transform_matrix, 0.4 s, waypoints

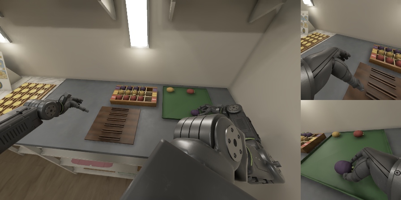R 118 -633 886, 60 46 -65, 50 -85 -14, 19, tips 12 16 104, 12 60 105, 6 36 56, -8 33 50, -18 33 45. L 614 -185 1032, -19 -58 -80, -97 22 7, 81, tips 13 10 103, 18 -89 104, 3 -90 105, -11 -90 102, -24 -88 86. Base. Head -54 45. Camera 100 -69 1472, 41 -57 -71, -81 -59 0
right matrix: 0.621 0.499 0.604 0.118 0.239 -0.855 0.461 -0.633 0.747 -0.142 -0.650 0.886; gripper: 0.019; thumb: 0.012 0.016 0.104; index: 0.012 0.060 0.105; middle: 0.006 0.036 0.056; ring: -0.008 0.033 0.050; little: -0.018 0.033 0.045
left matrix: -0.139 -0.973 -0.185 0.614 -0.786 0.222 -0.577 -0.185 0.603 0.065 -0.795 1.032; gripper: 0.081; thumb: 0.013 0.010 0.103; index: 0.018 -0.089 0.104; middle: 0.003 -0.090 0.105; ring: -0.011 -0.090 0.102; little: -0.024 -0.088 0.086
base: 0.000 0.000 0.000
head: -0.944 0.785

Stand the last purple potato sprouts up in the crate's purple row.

right matrix: 0.582 0.582 0.569 0.140 0.381 -0.812 0.442 -0.629 0.719 -0.040 -0.694 0.946; gripper: 0.005; thumb: 0.014 0.033 0.101; index: 0.015 0.044 0.101; middle: 0.006 0.038 0.053; ring: -0.008 0.034 0.048; little: -0.018 0.034 0.044
left matrix: -0.139 -0.973 -0.185 0.614 -0.786 0.222 -0.577 -0.184 0.603 0.066 -0.795 1.032
